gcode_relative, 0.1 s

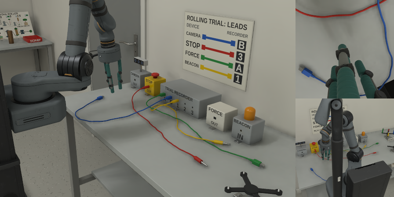R 453 104 106, 12 2 -99, 18 -98 0, 39. Base. Camera -222 -1114 604, 54 76 -37, 82 -58 0

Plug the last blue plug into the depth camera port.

G91 G1 X-0.8 Y1.1 Z-1.4 A-0.1 B0.7 C0.4 S39.2
